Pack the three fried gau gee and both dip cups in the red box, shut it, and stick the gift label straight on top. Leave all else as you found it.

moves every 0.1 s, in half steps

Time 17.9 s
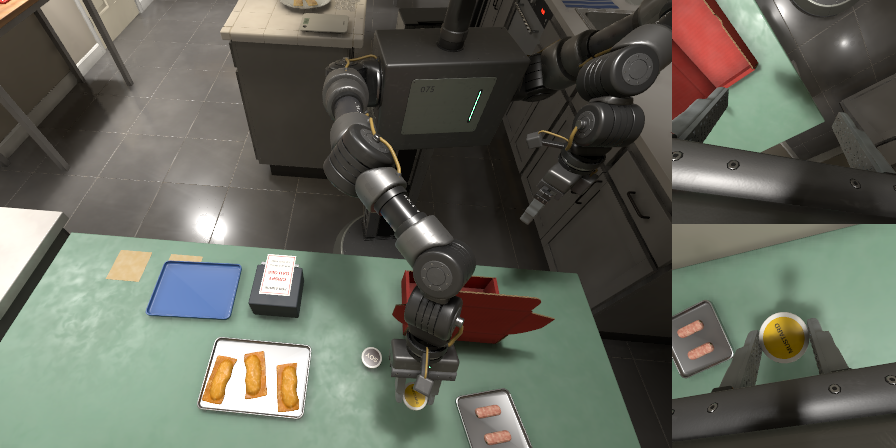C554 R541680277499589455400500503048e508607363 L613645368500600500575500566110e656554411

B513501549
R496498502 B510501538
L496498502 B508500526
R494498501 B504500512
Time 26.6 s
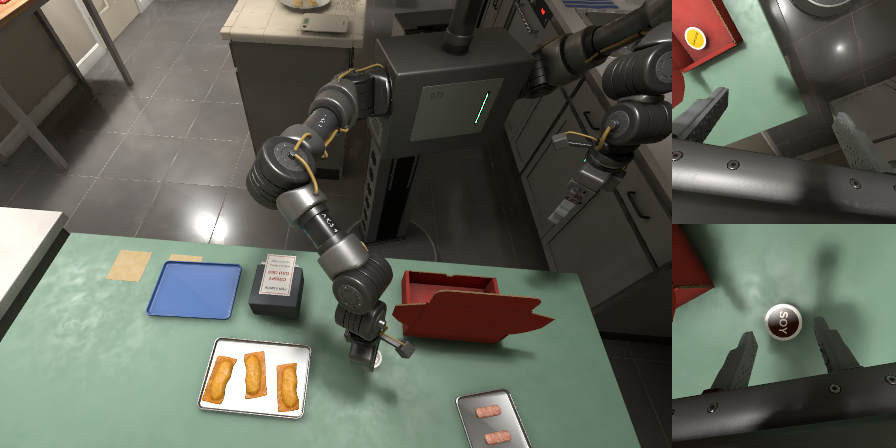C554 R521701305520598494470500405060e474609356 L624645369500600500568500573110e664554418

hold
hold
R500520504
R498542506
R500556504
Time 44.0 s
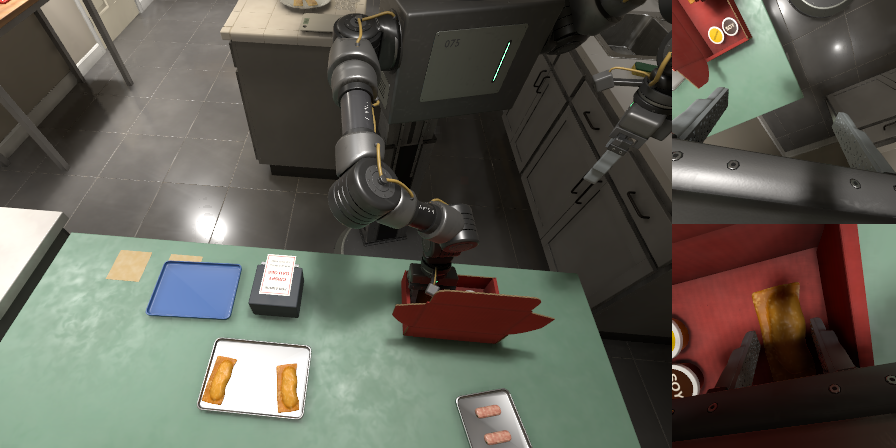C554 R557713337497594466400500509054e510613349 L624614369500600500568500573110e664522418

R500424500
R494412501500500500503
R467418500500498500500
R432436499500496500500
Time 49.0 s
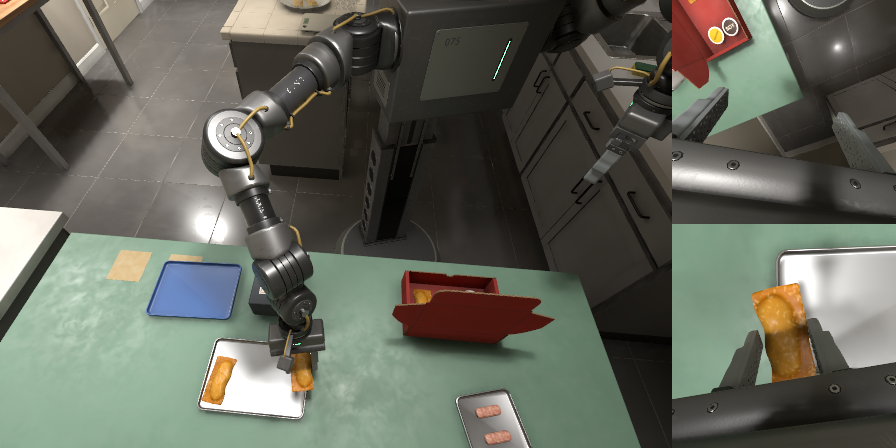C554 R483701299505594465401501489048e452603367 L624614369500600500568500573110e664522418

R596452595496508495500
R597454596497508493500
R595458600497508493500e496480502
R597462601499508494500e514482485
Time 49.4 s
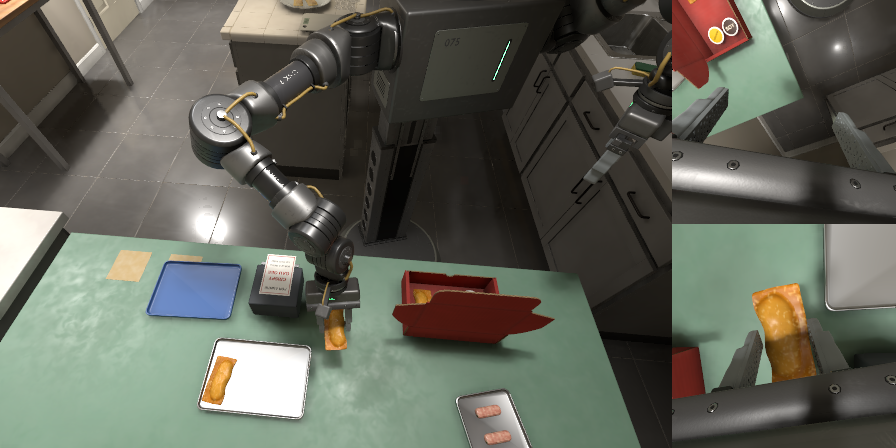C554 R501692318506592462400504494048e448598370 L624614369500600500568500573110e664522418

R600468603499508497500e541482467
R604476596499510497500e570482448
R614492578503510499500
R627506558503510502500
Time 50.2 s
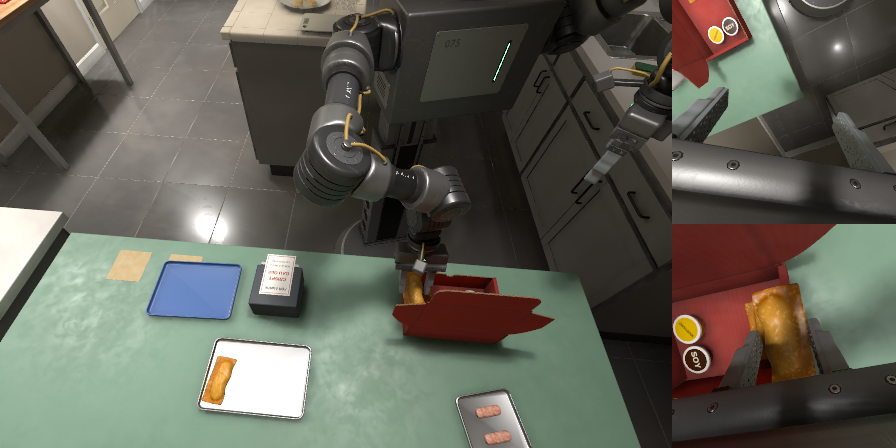C554 R550692338499593464400502507048e496597349 L624614369500600500568500573110e664522418

R630522491e655496493
R615522491502502501500e625506502
R586522492e587514506
R557516494
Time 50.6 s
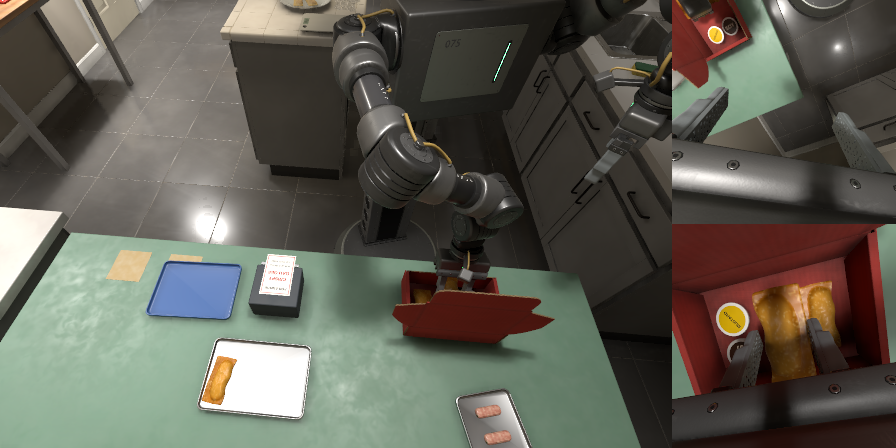C554 R571696337497594466400500509048e522598349 L625614369500600500568500573110e664522418

R527512496500500500500
hold
hold
hold
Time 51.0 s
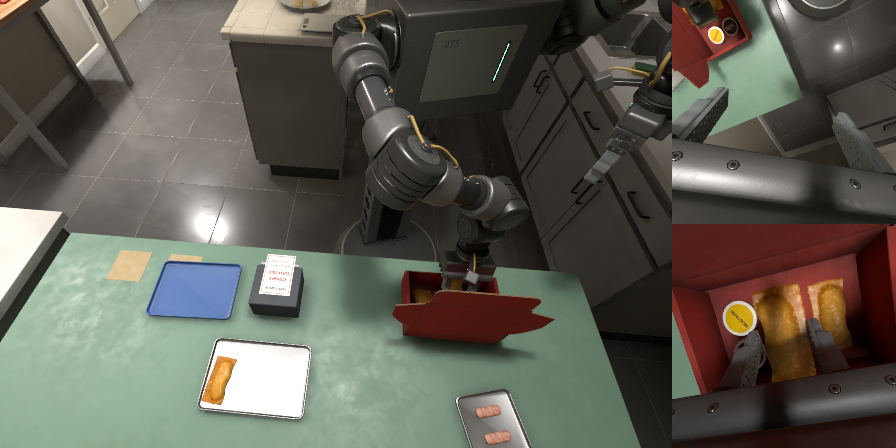C554 R573697336497594466400500509048e526599349 L624614369500600500568500573110e664523418

hold
R497516501
R497536501
R497554501
R498558499
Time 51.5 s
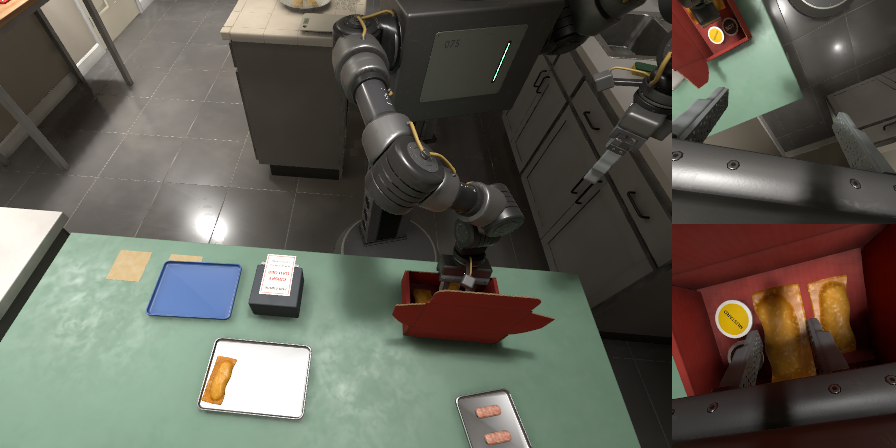C554 R573703336497594466400500509048e526604349 L624614369500600500568500573110e664523418

R498554499500498500500
R500544500
R502532501
R501524503500500500506
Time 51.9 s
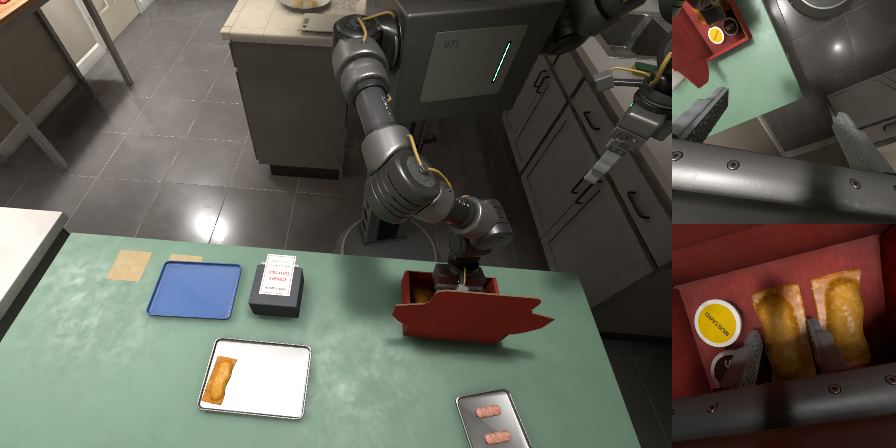C554 R573713336497594466400500508048e527611350 L624614369500600500568500573110e664523418

R500514500
hold
R500500500
hold
hold
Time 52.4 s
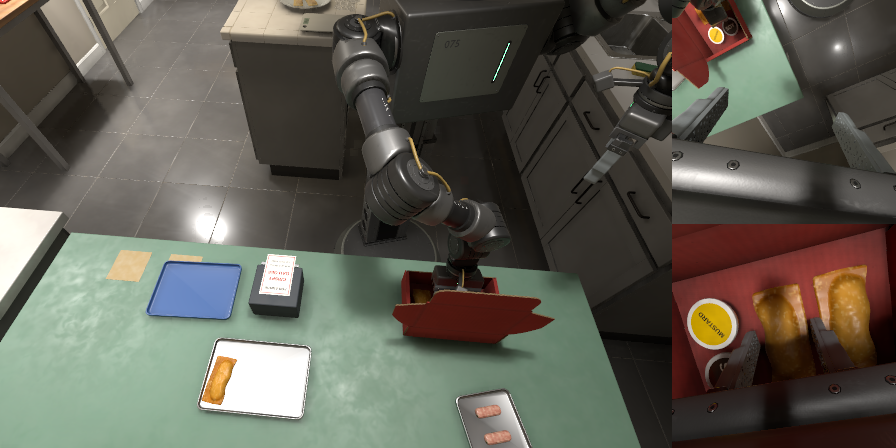C554 R573715336497594466400500508054e527612351 L624614369500600500568500573110e664523418

R500476500
R500450500
R500422500e495436492
R493410503500500500503
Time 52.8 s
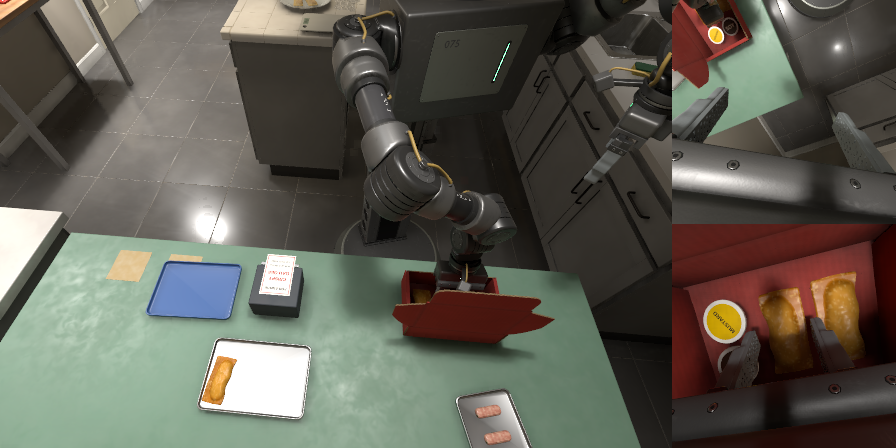C554 R573706336497594466400500508054e526606350 L624614369500600500568500573110e664522418

R461420506
R420444510
R385468509500502500500
R367482507
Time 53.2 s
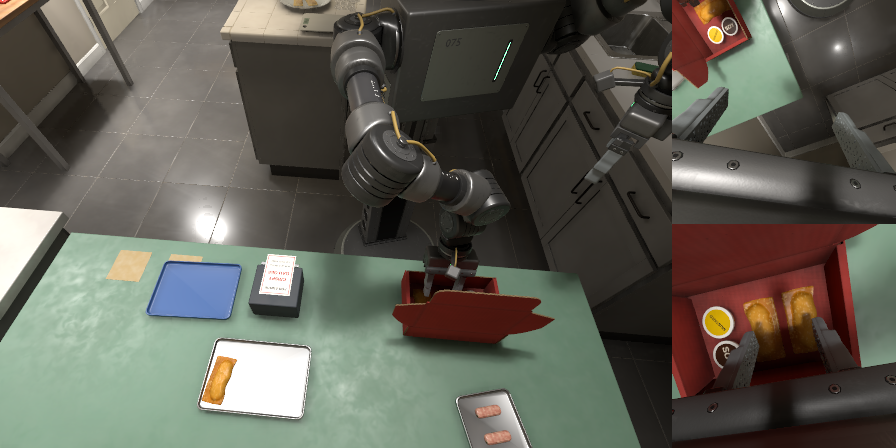C554 R560693338497594466400500508057e512595348 L625614370500600500568500573110e664522418

R358490506501504498500
R360492502e359484518
R362496496502504501500
R364500488502504501500
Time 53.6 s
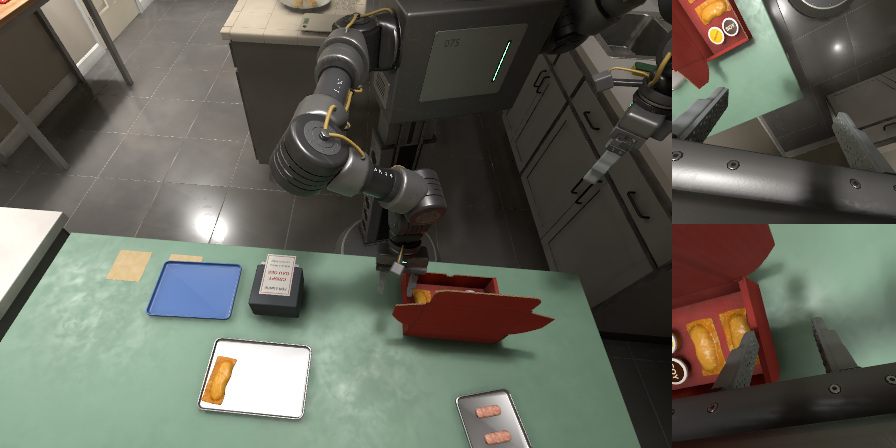C554 R532692338497594466401501510057e484593351 L624614369500600500568500573110e664522418

R365504477500504500500
R365508465500504500500
R370512451500506500500e387508565
R374514440e409506560
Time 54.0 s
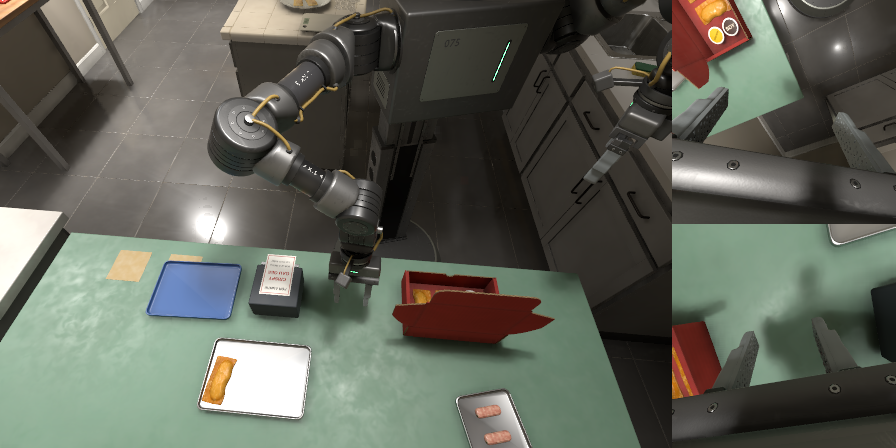C554 R505693331496594467401501514057e457594363 L624614369500600500568500573110e664522418

R381514430500504500500e429506554
R385514428500504500500e440524549
R383512427
R377514432499504502500
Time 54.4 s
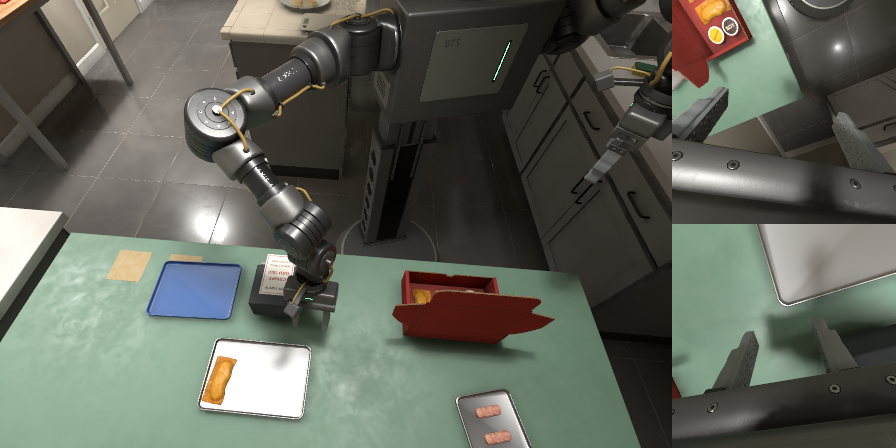C554 R482696317496594467401501516057e444598373 L624614369500600500568500573110e664522418

R376510434
R377508439
R375506443
R374506447e504506498
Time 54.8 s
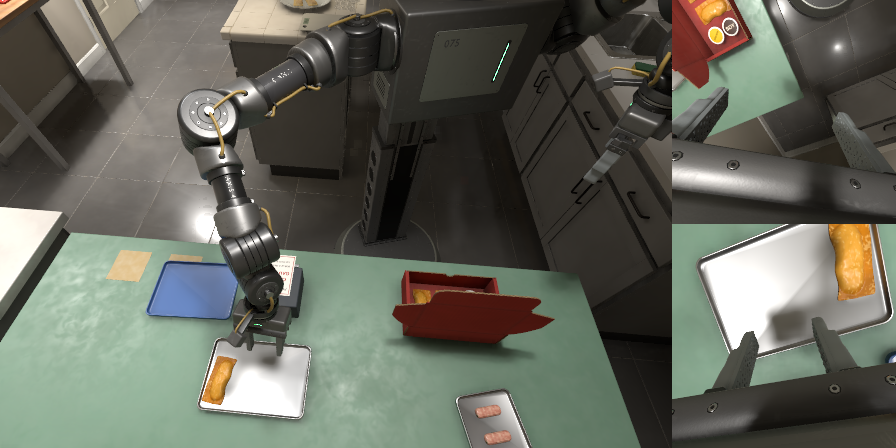C554 R457698304495594467402501517057e441600376 L624614369500600500568500573110e664522418

R383506453
R397508457
R424510467499500502500
R450510477
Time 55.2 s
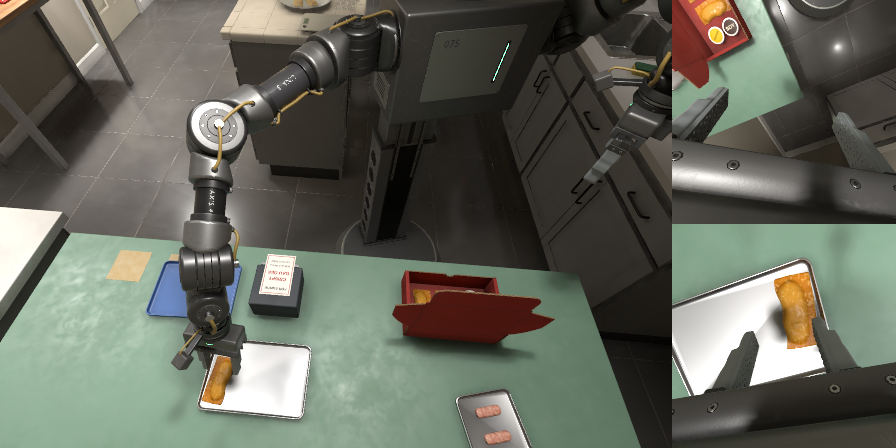C554 R435700296495594467402501517057e445603373 L624614369500600500568500573110e664523418

R477506488
hold
R500500500
hold
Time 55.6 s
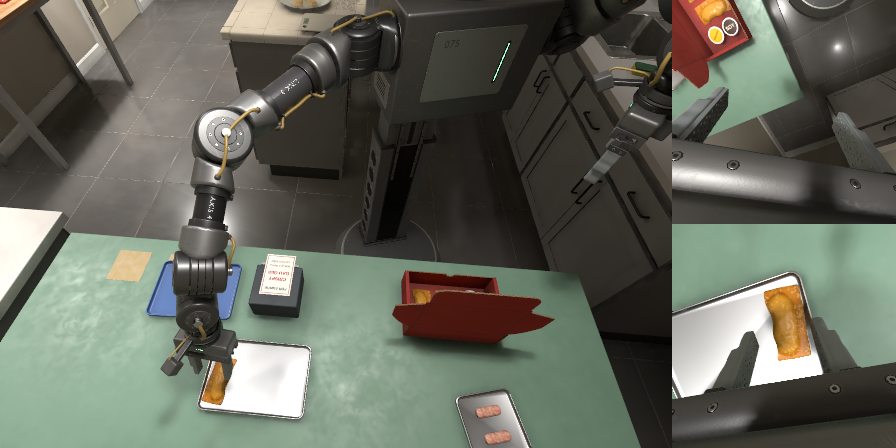C554 R432701294494594466402500517057e446605372 L624614369500600500568500573110e664523418

hold
R502500501500500500495
hold
hold
R500500500500500500495
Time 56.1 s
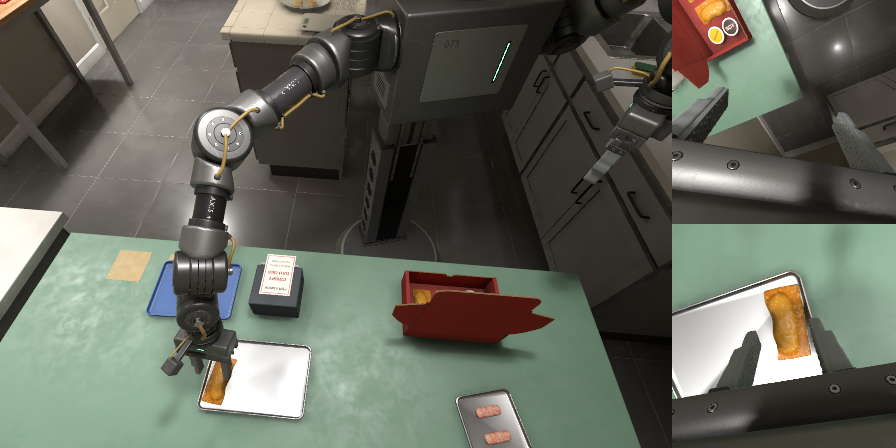C554 R432701294494594466402500517052e446605372 L624614369500600500568500573110e664523418

R500500500
R500500500500500500495
hold
R500498500500500500495
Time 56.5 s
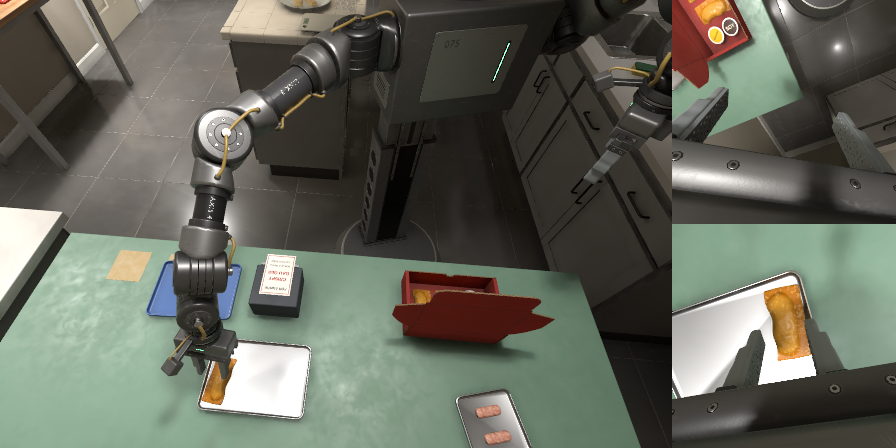C554 R432701294494594466402500517043e446605372 L624614369500600500568500573110e664523418

hold
hold
R502508497
R502522489
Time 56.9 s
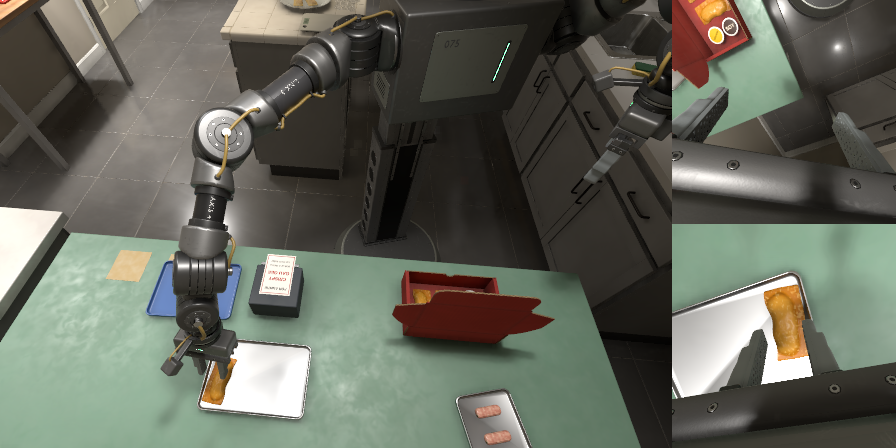C554 R432701294494594466402500517038e447606371 L624614369500600500568500573110e664523418

R500534486
R500540486
R499542490
R502538494
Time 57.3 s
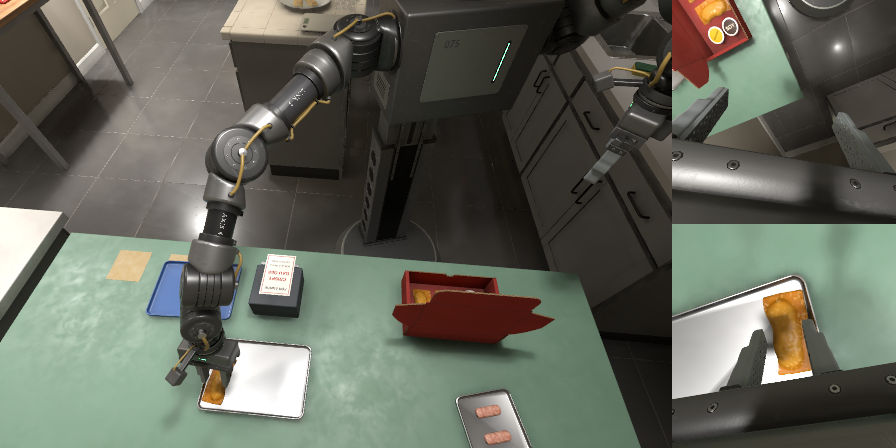C554 R433709291495594467401500517038e453613368 L624614369500600500568500573110e664523418

R500528500
hold
R504502500
R512498496
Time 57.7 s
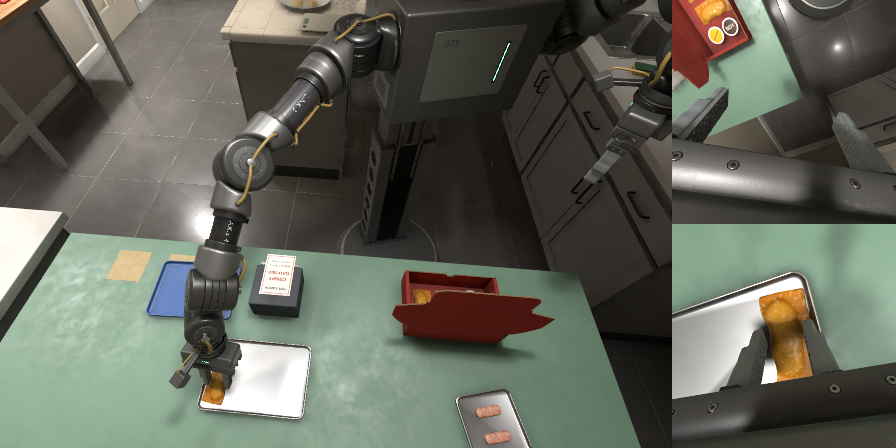C554 R433712291494594467402500517038e455616367 L624614369500600500568500573110e664523418

R518498495
R521500497
R516500498
hold
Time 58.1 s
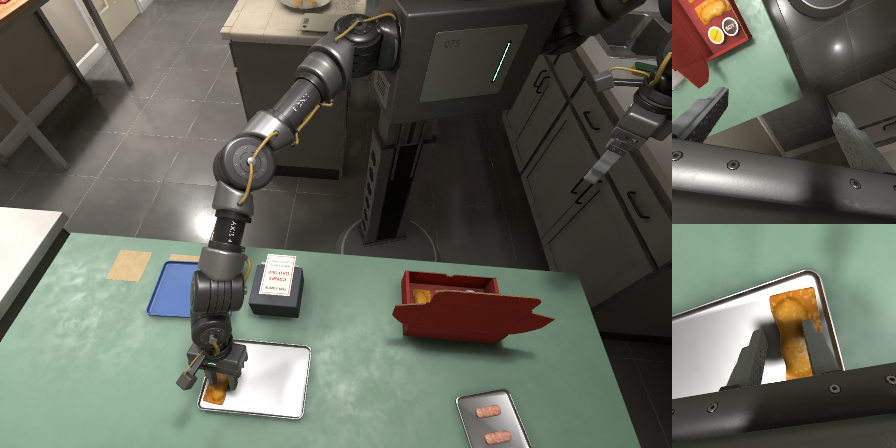C554 R436712290494594466402500517038e455615367 L624614369500600500568500573110e664523418

R502490501500500500508
R500474504
R494462513
R489464521
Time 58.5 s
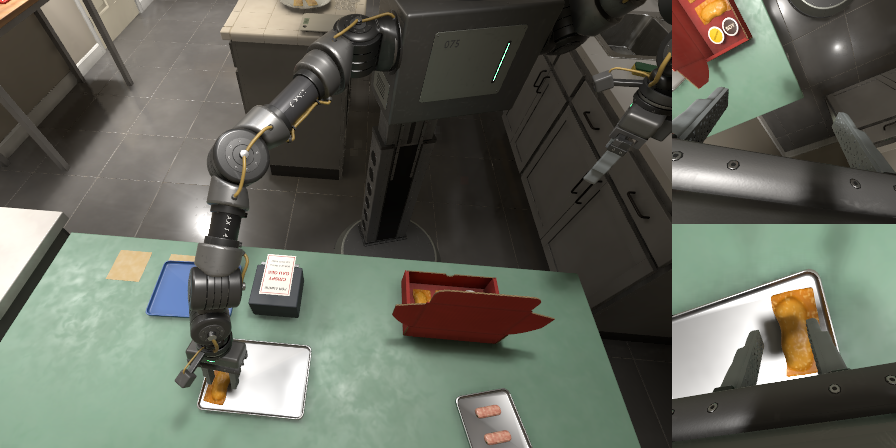C554 R436708291494594466402500517046e452611368 L624614369500600500568500573110e664523418

R489474521
hold
hold
hold
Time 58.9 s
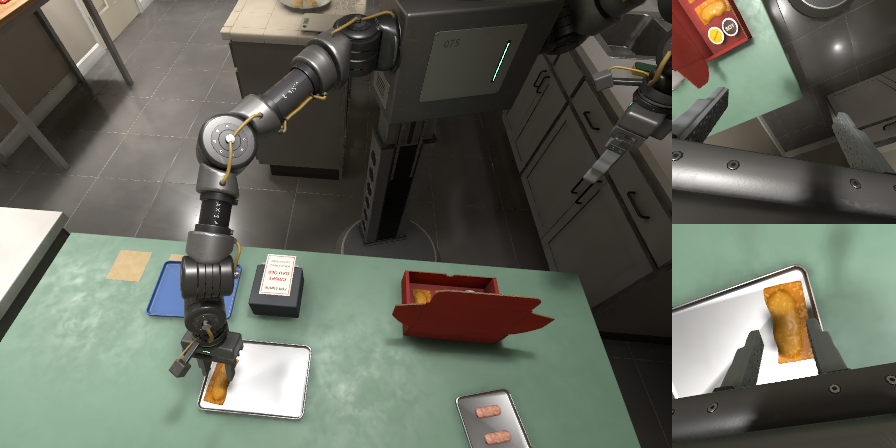C554 R434705294494594466402500517046e448608371 L624613370500600500568500573110e664523418

hold
R502500501500500500495
R501498503
hold
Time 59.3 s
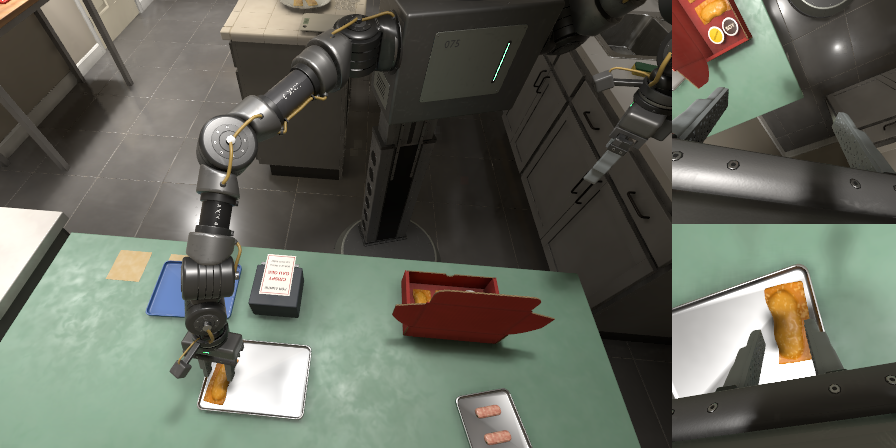C554 R435705294494594466402500517041e448608371 L624614369500600500568500573110e664523418

R500498500500500500497
R499502497
R496512488500502500500
R494524480
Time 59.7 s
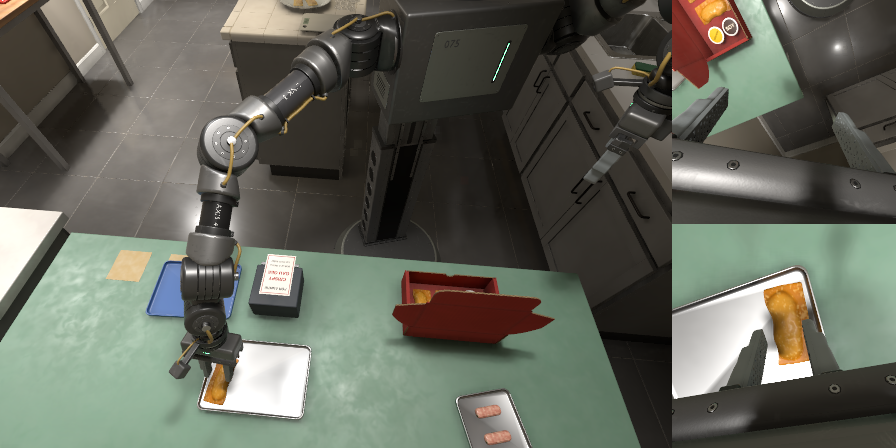C554 R434706293494594466402500518038e449609370 L624614369500600500568500573110e664523418

R495536482
R498536492
R499524497
R500508500
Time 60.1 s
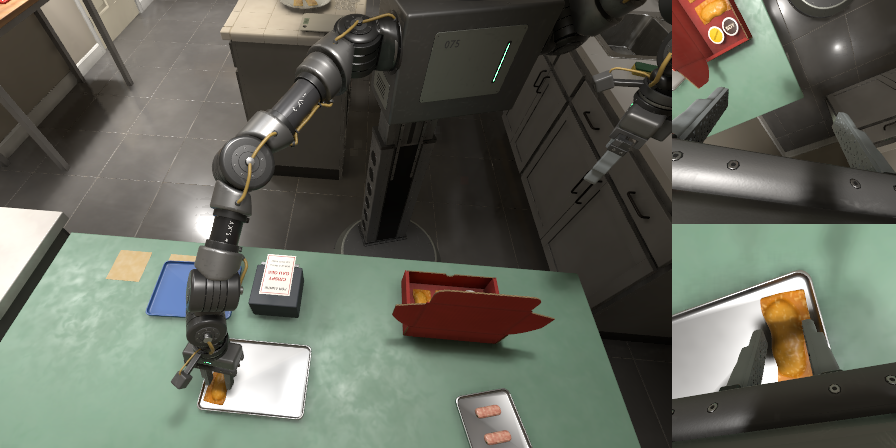C554 R434712291494594467402500518038e455616367 L624614369500600500568500573110e664523418

R506500502
R513498499
R515500495
R515500495
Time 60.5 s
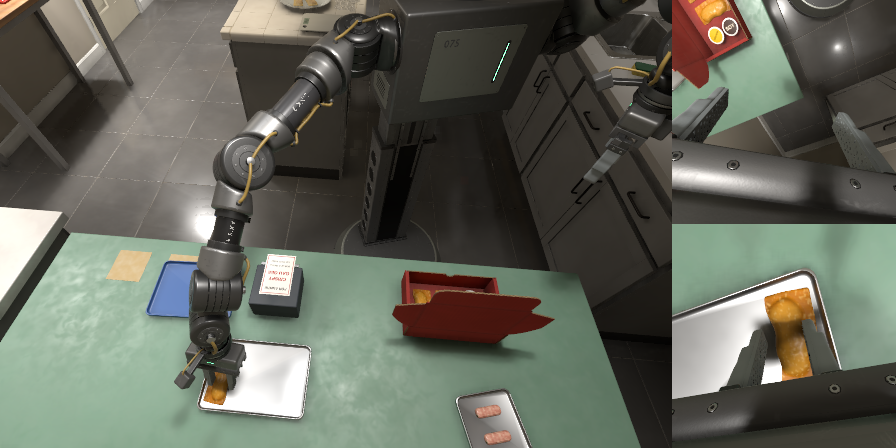C554 R435712290494594466402500518038e455616367 L624614369500600500568500573110e664523418

hold
R504496500500500500508
R498482503
R496466507
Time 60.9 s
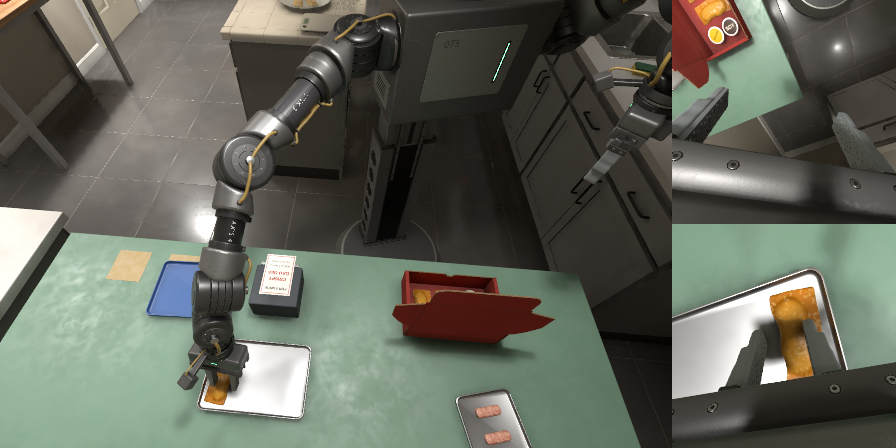C554 R436711290494594467402500518046e454614367 L624614369500600500568500573110e664523418

R490462512
R488470518
R490482515
hold
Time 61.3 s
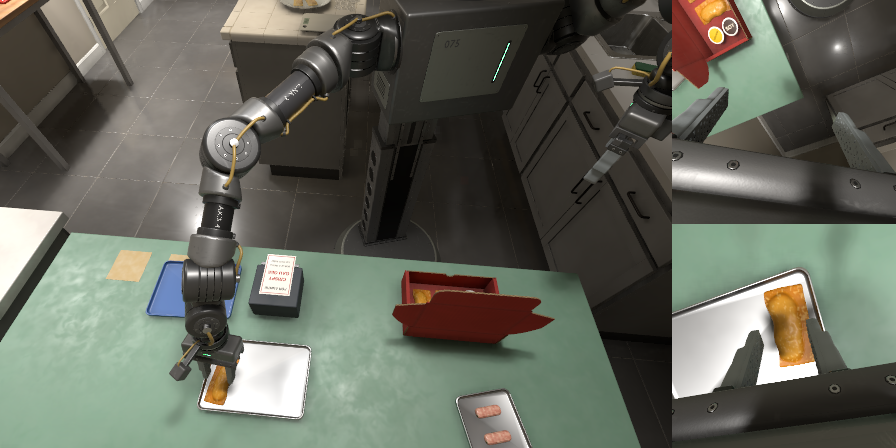C554 R434705293494594466402500518046e449609370 L624614369500600500568500573110e664523418

hold
hold
hold
R500514512500500500508
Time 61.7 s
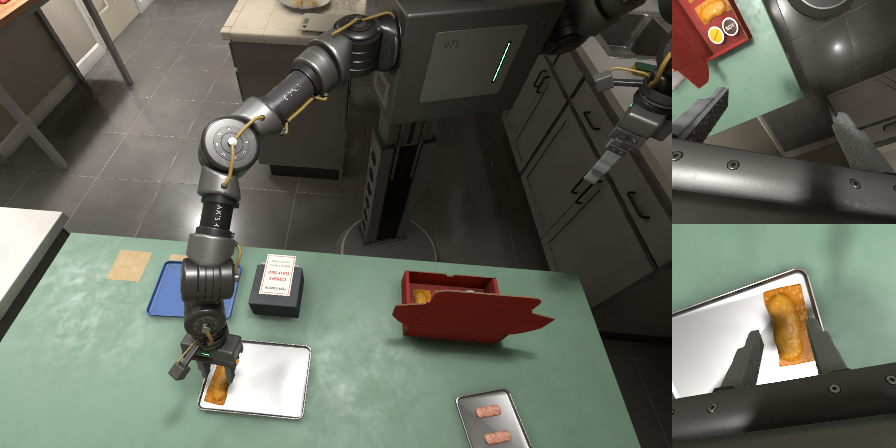C554 R434705293494594467402500518046e449609370 L624614369500600500568500573110e664523418

R500526522
R499536516
R498538499
R498534492
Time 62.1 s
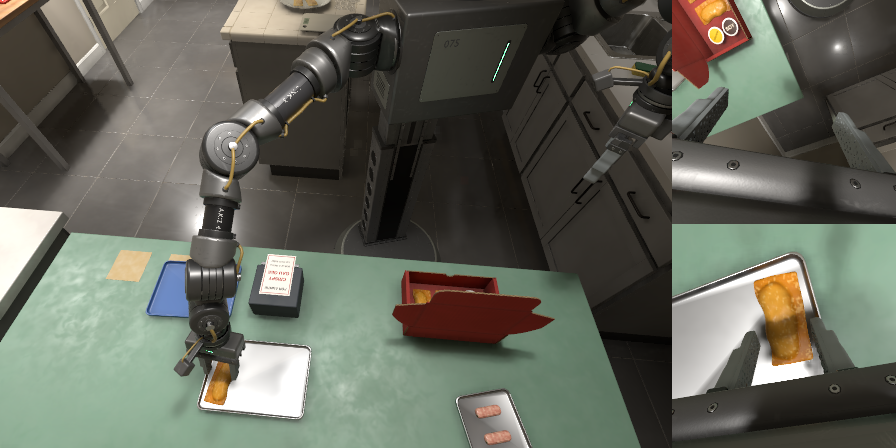C554 R434711295494594467402500518054e449612371 L624613370500600500568500573110e664523418

R501526491
R500514493
hold
hold
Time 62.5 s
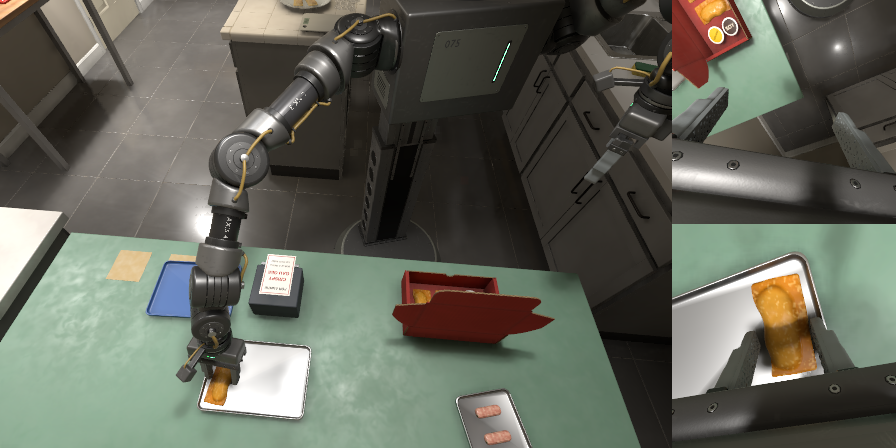C554 R434715294494594466402500518054e452616369 L624614370500600500568500573110e664523418

R499504502500500500497
R500504500500500500496
hold
hold
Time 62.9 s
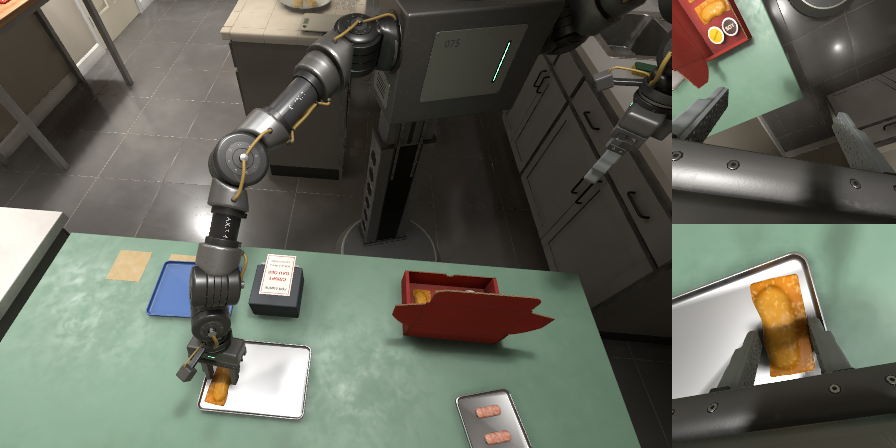C554 R434715294494594466402500518050e452616369 L624614370500600500568500573110e664523418

R499504502500500500497
hold
hold
hold
R500480500
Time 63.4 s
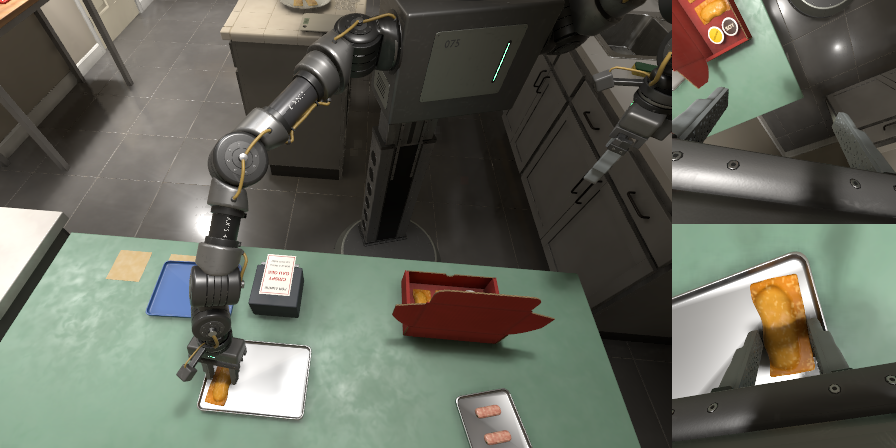C554 R434715294494594466402500518048e451616370 L624614370500600500568500573110e664523418

R503458502
R525440514
R554440535500498500500e453434532
R583440552
